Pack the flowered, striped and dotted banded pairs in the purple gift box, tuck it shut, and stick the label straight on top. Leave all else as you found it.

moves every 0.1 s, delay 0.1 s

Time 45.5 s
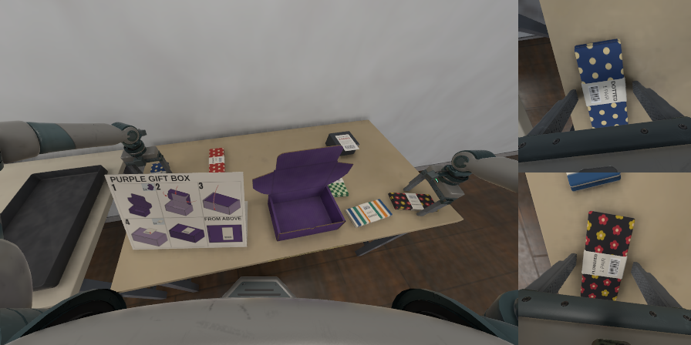C552 R668669342500600500505500600110e662565265 L377670376500600500598500521110e359555306 E500552

hold
R499499499500500500463 L500499499500499500463
hold
hold
hold
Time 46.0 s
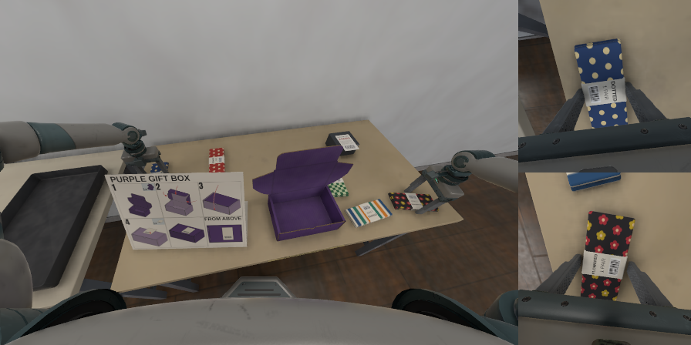C552 R668669342500600500505500600079e662565265 L377670376500600500598500521078e359555306 E500552

hold
hold
R500494499 L499496499
R500486499 L499490499
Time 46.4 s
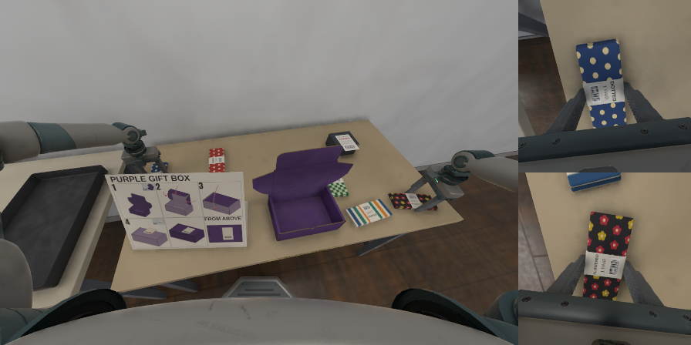C552 R668669342500600500505500600074e662565265 L377670376500600500598500521074e359555306 E500552

R499475500 L499483499
R496464501 L500477499
R485460505 L500472498500502500500
R469461513e499491508 L500467499500505500500
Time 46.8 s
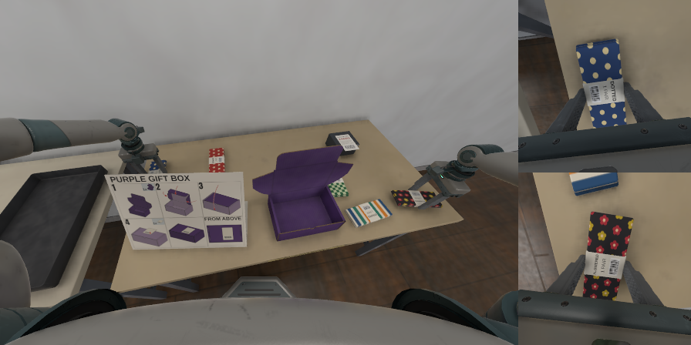C552 R668662342500600500505500600074e663563263 L377665376500600500598500521074e358553305 E500552

R453464521e496494517 L501466500500509500500
R444467526e493498526 L503466500500513499500
R441468528e491500530 L505469500500516499500
R440468528500499500500e489500534 L508469501500518500500
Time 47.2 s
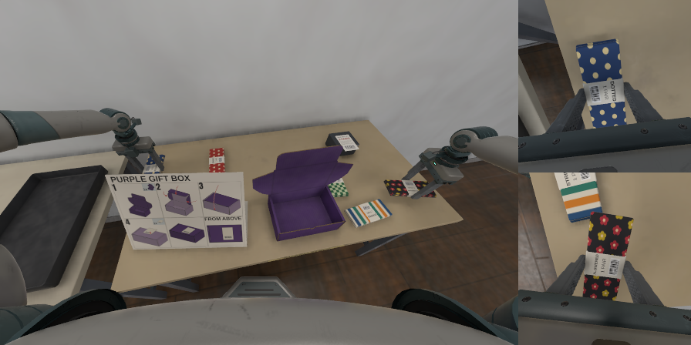C552 R654651349500600500505500600074e662561266 L378654376500600500599500511074e356549303 E500552

R440468528 L510470500500519500500
R440469529 L512470501500519500500
R440469529 L512471501500519500500
R439470528 L513471502500519500500
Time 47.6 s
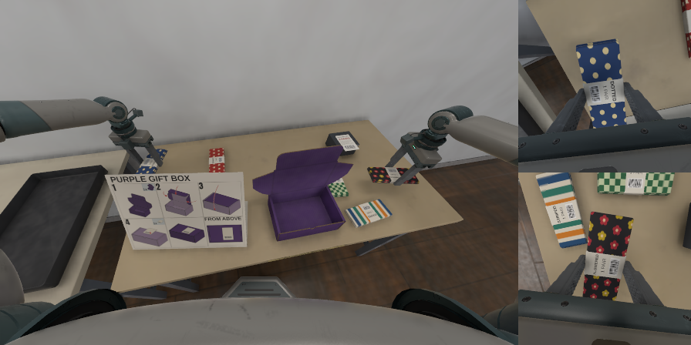C552 R634641359500600500504500600074e659560276 L381645376500600500600500490074e355544302 E500552

R438470527500499500500 L514472502500519500500e504487503
R438471525 L514471501500519500500e506485506
R437470524 L515472501500519500500e506485505
R436471521 L515472501500519500500e506489506
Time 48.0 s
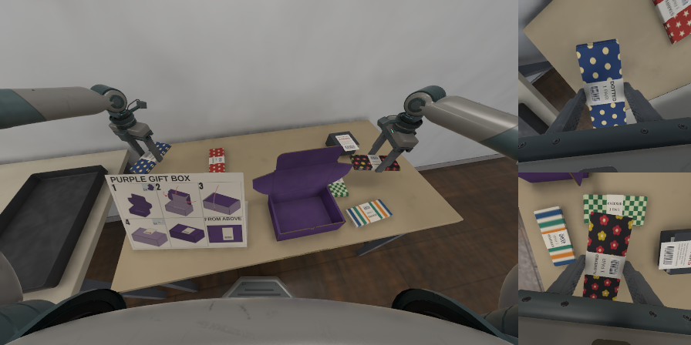C552 R615632368500600500504500600074e653560289 L385636377500600500595500469074e356540302 E500552

R435471519500499501500 L516473501500518500500e506491506
R435471516 L515472502500518500500e506489505
R434471514 L515472502500518500500
R434471512500499500500e464489541 L516472502500519500500
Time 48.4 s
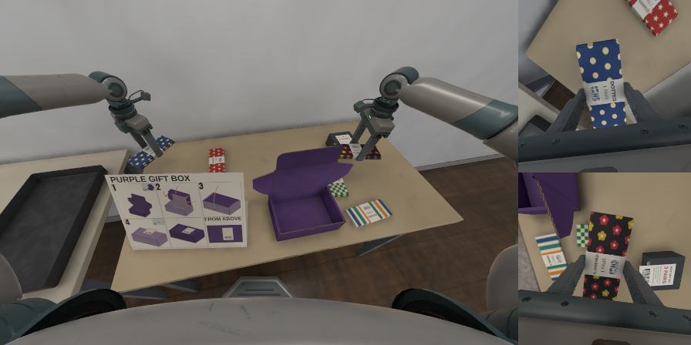C552 R594623374500600500503500600074e644558302 L390627378500600500587500450074e357536302 E500552

R433472510e462488540 L517473502500519500500
R433472509e459488540 L517473502500519500500
R433472508e457488538 L517473502500519500500e507496506
R433472507e455487537 L517473502500519500500e509492507
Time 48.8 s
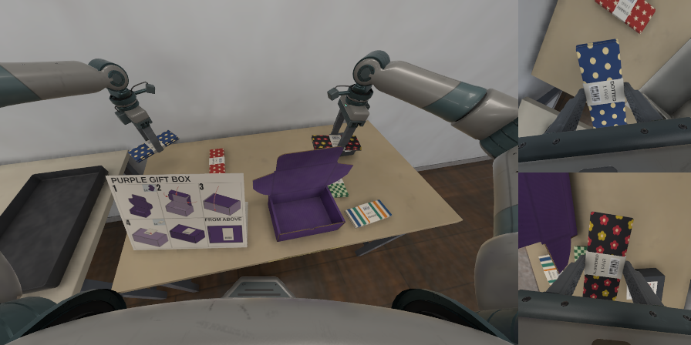C552 R572615378500600500502500600074e633555315 L396620379500600500574500433074e359533304 E500552

R433471506500499500500 L517473502500519500500
R433471505 L517473502500519500500
R433472505 L517473502500519500500
R433472504501499501500 L517473501500518500500
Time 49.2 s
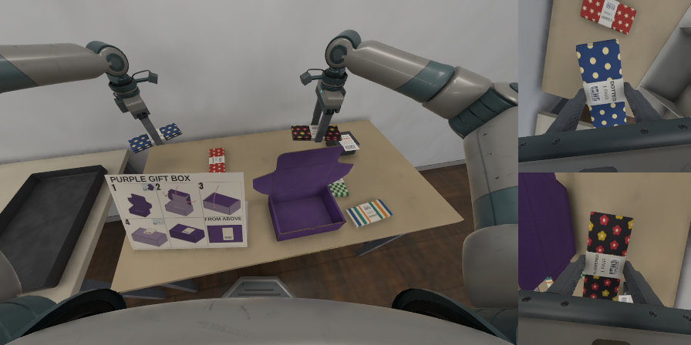C552 R551605380500600500502500600074e618550326 L401610380500600500558500419074e361529305 E500552

R433472503 L518473502500518500500
R433472503e442482525 L518473502500519500500
R433471503e440479522 L518473502500519500500
R433471503500499500500 L518473501500519500500
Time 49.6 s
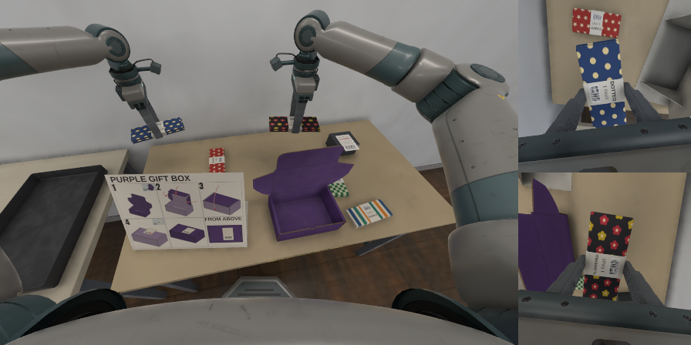C552 R529596382500600500501500600074e602545335 L407602381500600500540500408074e364526307 E500552

R433471503 L518473502500519500500
R433471503 L518473502500519500500e514487510
R434471502 L518473502500518500500
R435472502 L518474501500517500500
